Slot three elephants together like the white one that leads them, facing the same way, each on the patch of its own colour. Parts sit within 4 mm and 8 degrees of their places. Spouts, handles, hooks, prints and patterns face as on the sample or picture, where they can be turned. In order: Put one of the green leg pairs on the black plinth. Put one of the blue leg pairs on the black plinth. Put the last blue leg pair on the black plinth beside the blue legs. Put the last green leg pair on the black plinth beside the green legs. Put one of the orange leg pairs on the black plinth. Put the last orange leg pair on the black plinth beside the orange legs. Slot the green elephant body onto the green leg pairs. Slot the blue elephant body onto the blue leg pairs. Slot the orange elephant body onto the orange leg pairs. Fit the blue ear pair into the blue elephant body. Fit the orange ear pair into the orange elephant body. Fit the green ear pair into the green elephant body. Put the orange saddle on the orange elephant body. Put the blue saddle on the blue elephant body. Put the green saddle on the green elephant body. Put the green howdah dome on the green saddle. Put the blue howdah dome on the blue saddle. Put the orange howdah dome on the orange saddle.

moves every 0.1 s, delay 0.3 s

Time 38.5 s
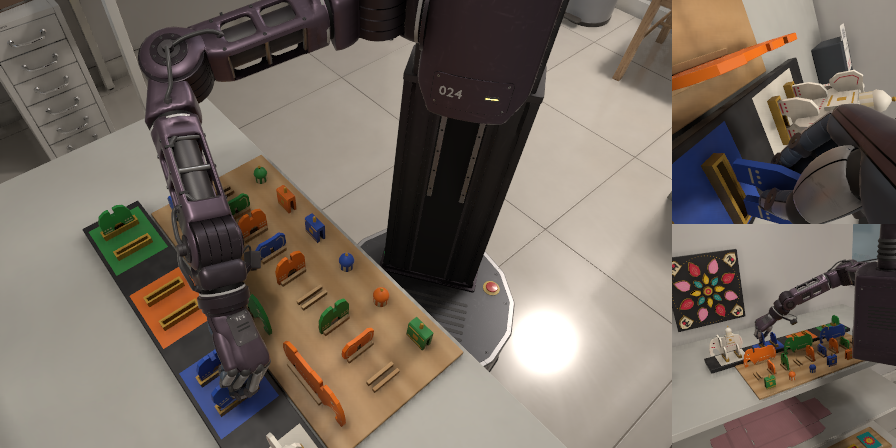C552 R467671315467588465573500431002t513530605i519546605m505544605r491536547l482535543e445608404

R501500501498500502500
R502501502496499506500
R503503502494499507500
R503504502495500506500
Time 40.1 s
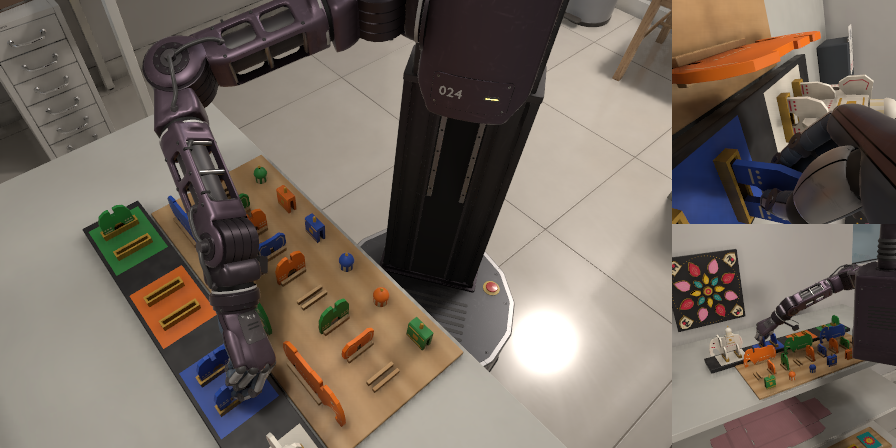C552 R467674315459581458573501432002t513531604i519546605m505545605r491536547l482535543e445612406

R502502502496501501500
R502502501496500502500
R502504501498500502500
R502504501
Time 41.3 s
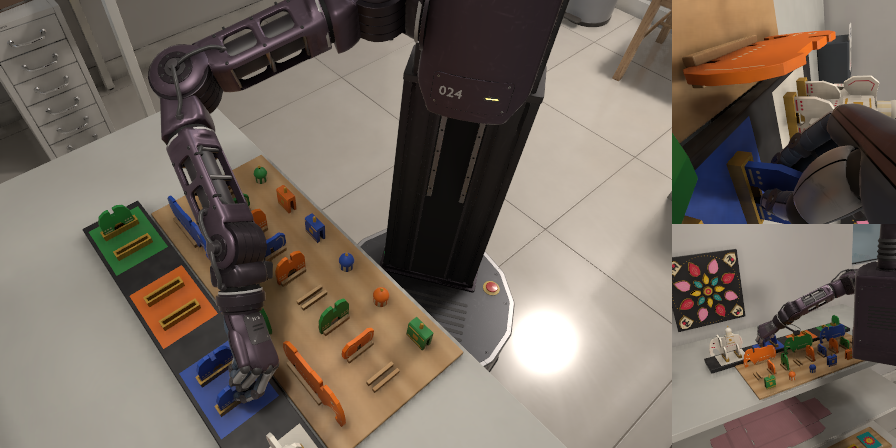C552 R467677316457578454572499431002t512530604i519546605m505545605r491536547l482535543e445617408

Rt500497500i500503500m500504500
R501499500t500495500i500505500m500505500
R501497500t501490500i500511500m500512500r500500501l500498502
R502484500t501494500r500498505l500499502
R503470502m500506500r500500504l500499503e495480502
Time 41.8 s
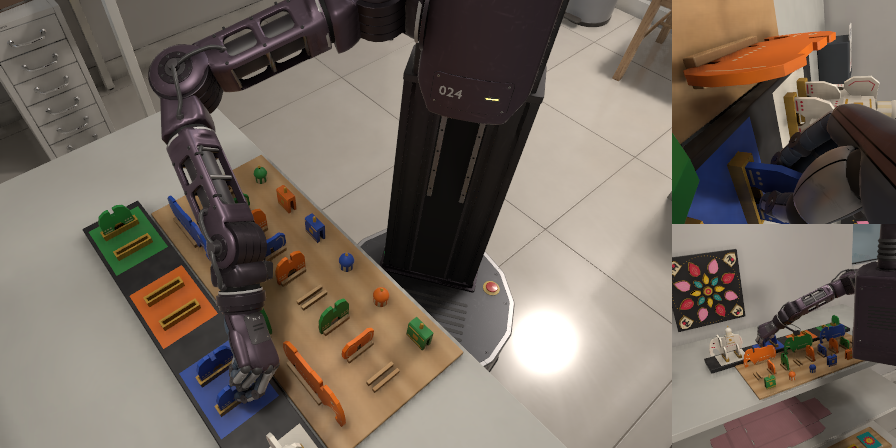C552 R467677316457578454572499431007t512528604i520548606m505547605r491536547l482535543e445617408

R511461509503501497500r500500503
R521462519506502494500r500500502l501498503
R532475529508502490500l501498503
R539488536509503489500r500500502
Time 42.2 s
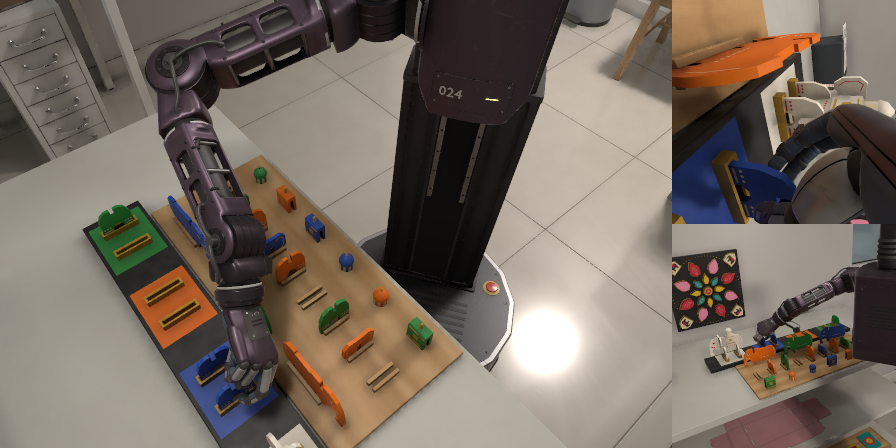C552 R468669316457578454572499431024t513521604i520558606m506557605r491535551l481534546e443611409

R543497539510503488500
R544501539510504488500r500500502l500501501
R543505538509503488500
R539509535509503489500
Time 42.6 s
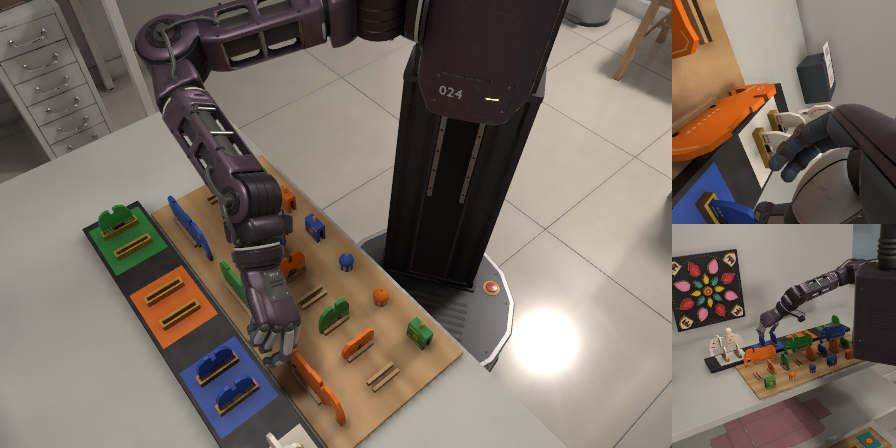C552 R480661328466587465569498428024t513521604i520558606m506557605r491534554l482532549e441608413

R529514526507502492500r500499501
R520517517505502494500
R510513508503501497500
hold
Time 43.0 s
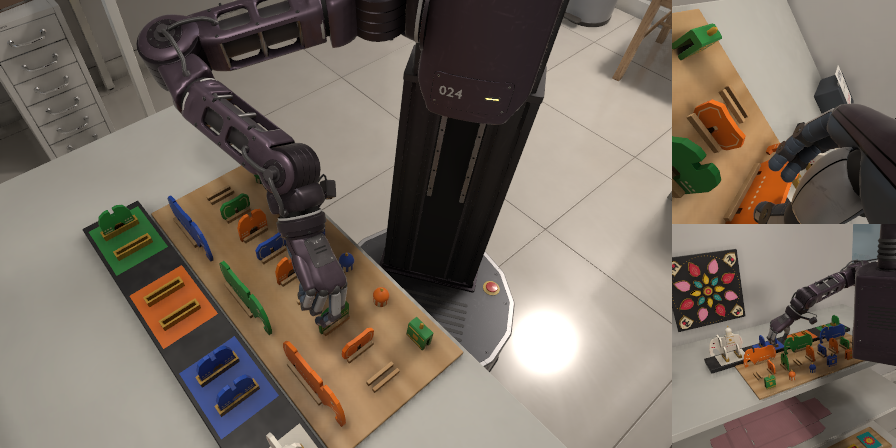C552 R496663343479595477566496425024t513521604i520558606m506557605r491534555l482533550e442611414

R501501500
hold
hold
hold
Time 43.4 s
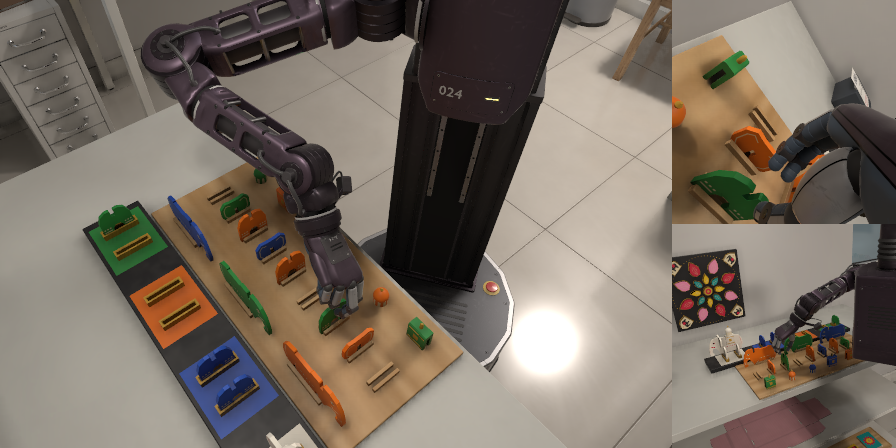C552 R499668346482597481565497424024t513521604i520558606m506557605r491533556l482533550e442613414

R500509499t500505500i500494500m500495500
R500517499500500499500
R500521500i500494500m500494500
R501518500t500504500i500494500m500494500e501504499
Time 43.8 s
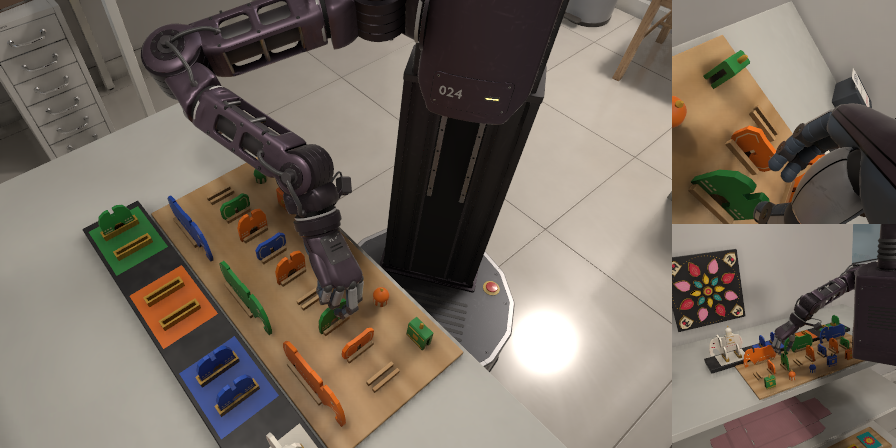C552 R499669346482596481565497424022t513522604i520557606m506556605r491533556l482533550e442613414

R501513500i500494500m500494500e501503499
R501508500t500504500i500493499m500494499
Rt500504500i500493499m500494499
Rt500504500m500495500
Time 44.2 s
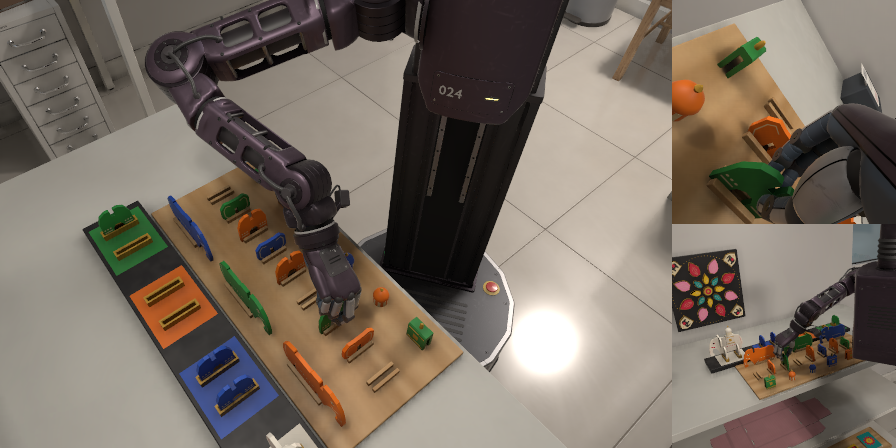C552 R499676346483597481565496424009t513527604i520548606m506548606r491533556l482533550e443616413

Rt500503499i499499500m500499500r500500499
Rt501509497i499498498m499499498r500500498l501500499
Rt501510496i499497498m499498497r500500497l501500498
R501499500t501510497i499495498m499495498
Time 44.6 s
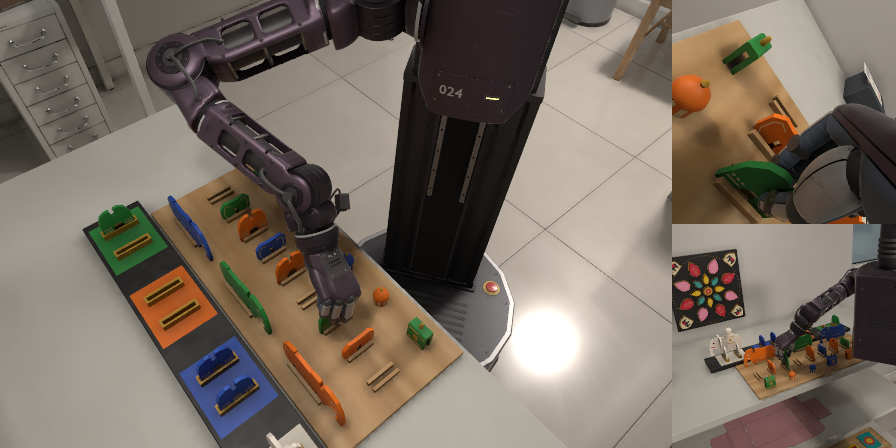C552 R499677346483597481565496424003t513528605i520544606m506544606r491533556l482533550e443616414

R501489500r500500497l501500498
R499478501i499494498l501500498
R491465504r500500498
R482458508r500500498l500500498
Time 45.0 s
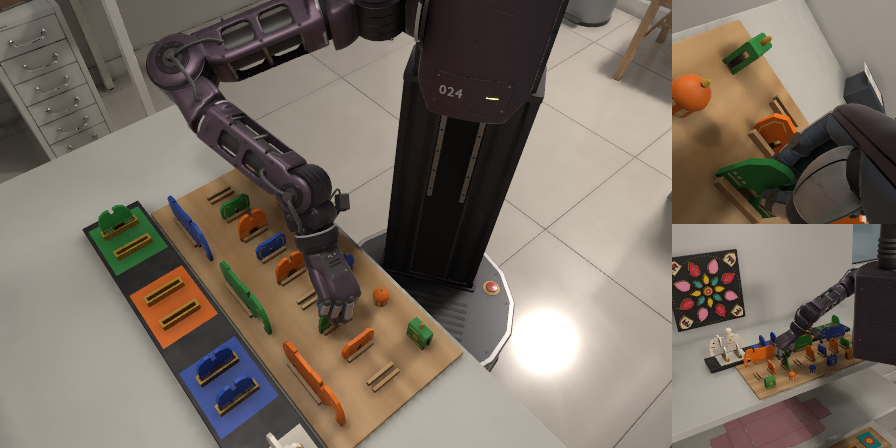C552 R499676346483597481565496424002t513530604i520545605m505545605r491533553l483533547e443616414

R470460513
R459467517501500499500r500500498l500500498
R452476520
R449484521501500499500
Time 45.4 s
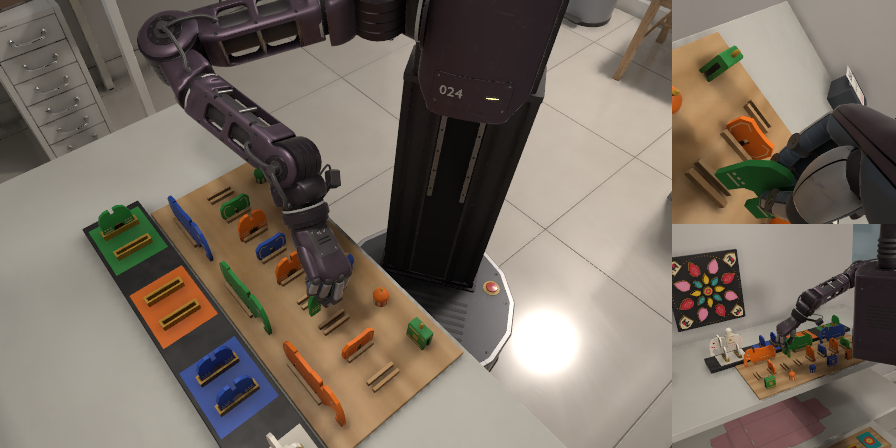C552 R492661348483597481565496424002t513530604i520544605m505544605r492533550l482533545e440607422

R448491521
R446495521r500501499l500501499
R446499521501500499500
R446501521
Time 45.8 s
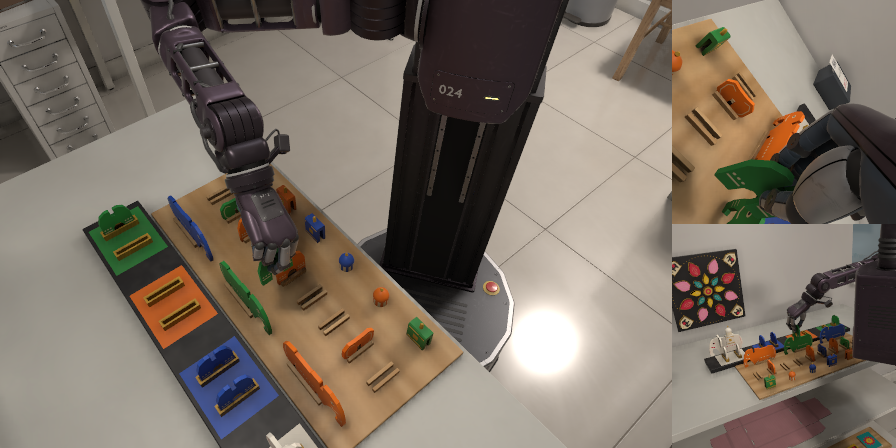C552 R472654356485597482564496424002t513530604i520544605m505544605r492533549l482533544e438601441

R447502521
R446503521501499500500
R447504521r500501499l500501500
R447505521501500500500
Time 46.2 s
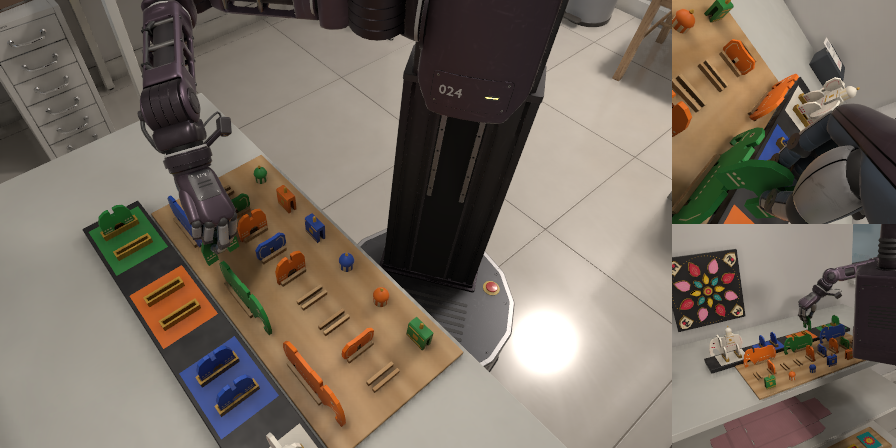C552 R450654364486597482564495423002t513530604i520544605m505544605r492534548l482534543e441599453

R447507521501500500500
R448511521
R452518519501500500500
R459524516501500500500r499501499
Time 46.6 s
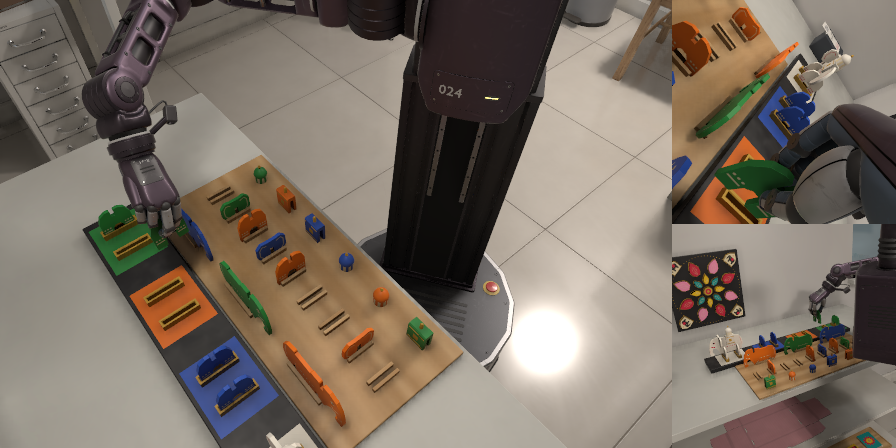C552 R429656373487598483564496424002t513530604i520544605m505544605r492535547l482535543e441599456

R472526511501500500500
R485524505
R495515501
hold
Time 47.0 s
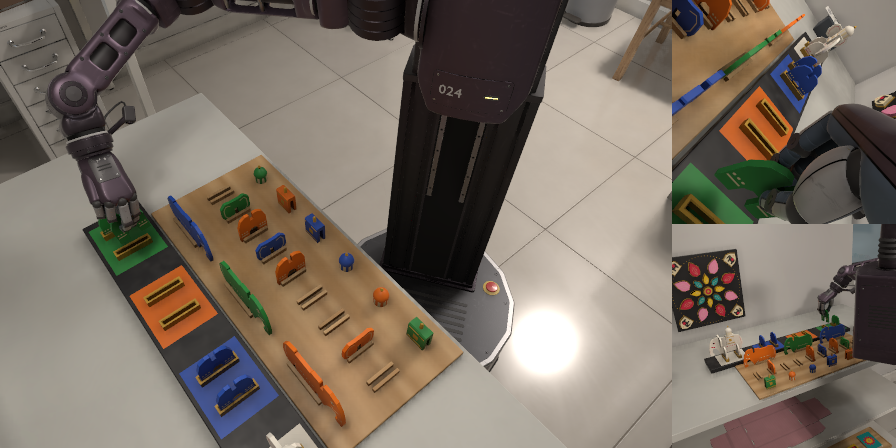C552 R412665379488598484564496424002t513530604i520544605m505544605r491536547l482535543e440600450

R501501500
hold
hold
R502501500499501500500
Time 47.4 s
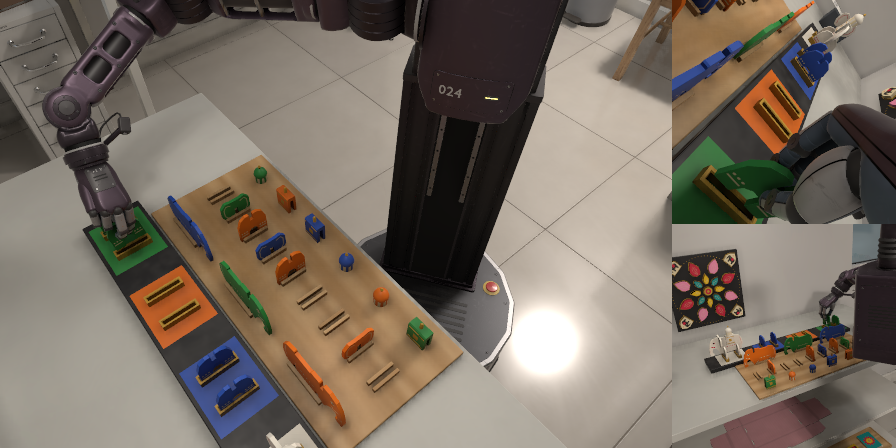C552 R411669379487598484565496424002t513530604i520544605m505544605r491536547l482535543e440602448

R502503500498502501500
R502505500
R501505500
R501504499
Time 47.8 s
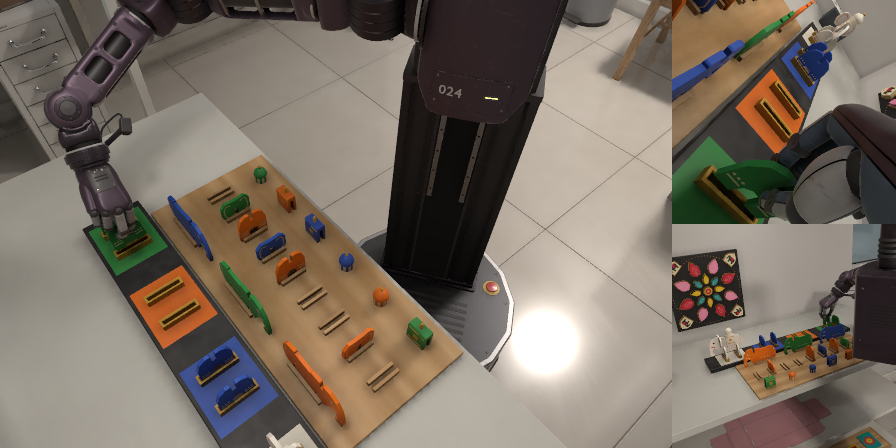C552 R411669379487598483564495423002t513530604i520544605m505544605r491536547l482535543e440601449

R500503499499500501500
R502503500497500504500
R503503502495500506500
R504503502496500505500
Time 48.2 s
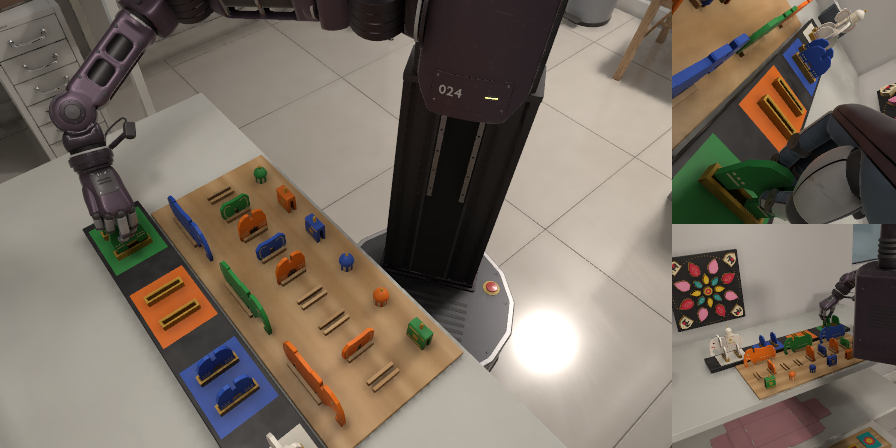C552 R411671379486597482563495423002t513530604i520544605m505544605r491536547l482535543e440602448

R503504501
R501505499500500500500
R501505499501500498500
R500502499
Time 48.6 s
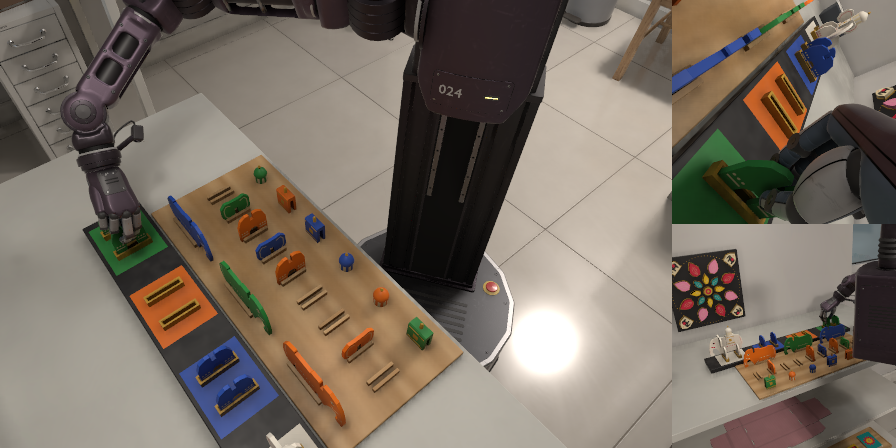C552 R411673380480595478563495423002t513530604i520544605m505544605r491536547l482535543e440601451

R501500500501500499500
hold
hold
Rt501507498i499496499m500496498
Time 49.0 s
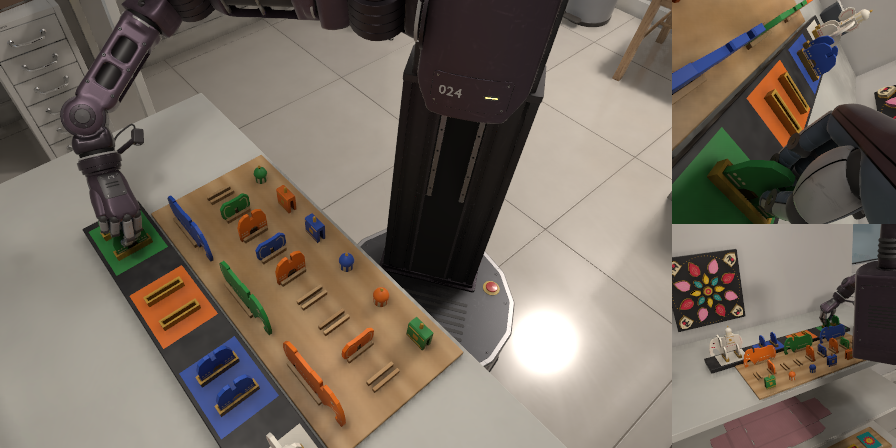C552 R411674380482596479563495423002t513530604i520544605m505544605r491536547l482535543e440602450

Rt500502499i499499499m500499499
Rt500499500i500501500m500501500
R501497500t500497500i500503500m500504500
R501486500t500495500i501505500m500505500
R504474500t500490500i500513500m500512500r500500503l500500502
R517470503t500494500i500511500r500499503l500499503
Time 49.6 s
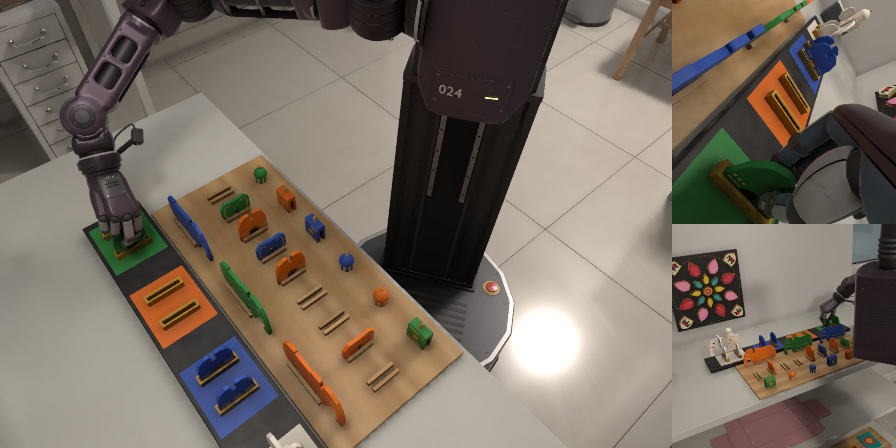C552 R411674380482596479563495423006t512528604i520545605m505546605r491536547l482535543e440602450

R532474506501500500500t500498500r500498506l501498505
R545483509r500500503l500499503
R552492510r500500503l500500502
R555497510l500500501
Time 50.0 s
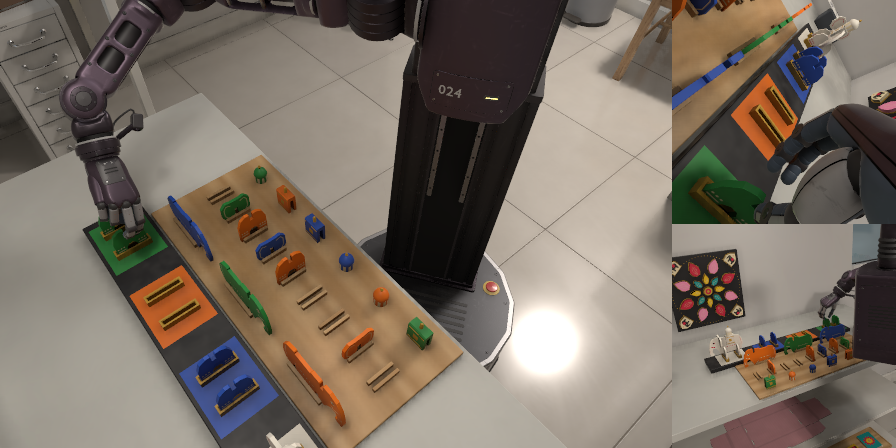C552 R417664381482596479563495423025t512520604i520557605m505557605r491534551l482534546e442598457

R555499510501499499500r500500502l501500501
R554499510l501500501
R554500510
R552503510501499500500r500500501l500500501
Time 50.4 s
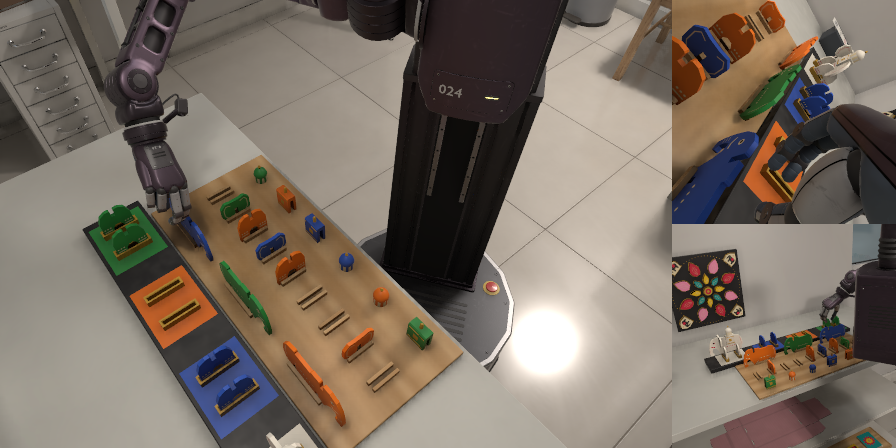C552 R437662385482596480563496423024t512521604i520558605m505558605r491534554l482533548e446593467

R547508509e503491503
R535513506r500499501
R522515503
R511511501
